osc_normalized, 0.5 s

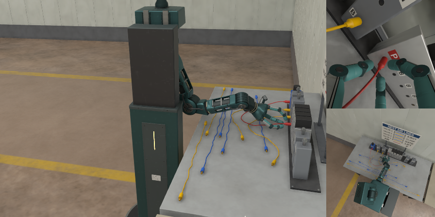R 99 -580 58, 0 -91 -41, -87 -20 46, 30, tips 0 -23 153, 20 12 153, -20 12 153. Base. Camera -1620 -494 874, 87 27 -40, 28 -96 -4

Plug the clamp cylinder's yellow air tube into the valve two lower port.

[-0.014, 0.261, 0.173, 0.047, 0.004, -0.359, 0.59, 0.000, 0.000, 0.000, 0.000, 0.000, 0.000, 0.000, 0.000, 0.000, 0.000, 0.000, 0.000]
